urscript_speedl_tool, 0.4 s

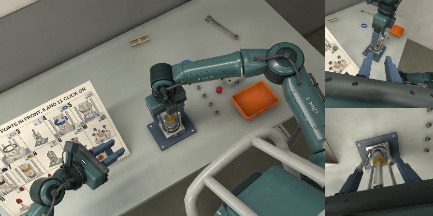R -81 903 465, -1 100 0, 88 1 48, 78. L -216 795 314, 59 47 66, 74 0 -67, 28. Base. Camera 1019, -10 88 47, 99 11 0

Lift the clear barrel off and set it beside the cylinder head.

speedl(in_tool([0.000, 0.000, 0.000, 0.00, 0.00, 0.00]), a=5) # right
rq_move(171) # right
speedl(in_tool([0.000, 0.000, 0.000, 0.00, 0.00, 0.00]), a=5) # left
rq_move(189) # left
set_base([0.000, 0.000, 0.000])
